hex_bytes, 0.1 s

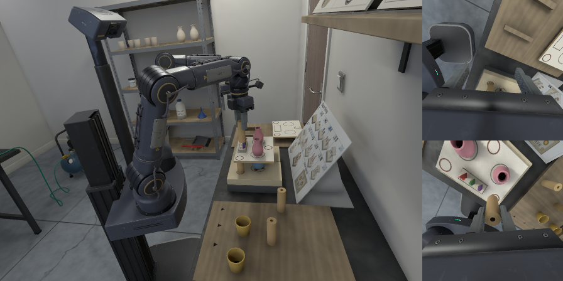R 76 370 846, -1 100 -1, 48 0 -88, 28. L 70 407 1192, 1 99 -10, 99 0 10, 90. Base. Camera 644, -5 45 89, 99 12 0

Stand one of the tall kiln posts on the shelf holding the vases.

8B071774B7FA7F77D9D8E8008008008008008002E9800800800
